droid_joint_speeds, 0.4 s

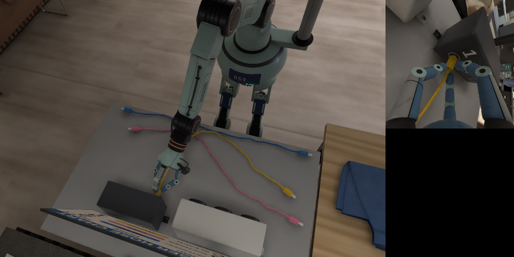R joints 13 45 96 1 -22 60, 693 -172 909, 78 -20 -59, 8 -91 41, 19, tips 0 -15 147, 18 10 147, -14 8 147. Torso joints 287. Base. Camera 966 104 1864, -48 -21 -85, -30 95 -7

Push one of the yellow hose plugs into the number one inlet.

[0.08, 0.01, 0.00, -0.60, -0.03, 0.42, 0.88, 0.000, -0.004, 0.000, 0.000, 0.000, 0.000, 0.000, 0.000, 0.000, 0.000, 0.000, 0.000, 0.000]
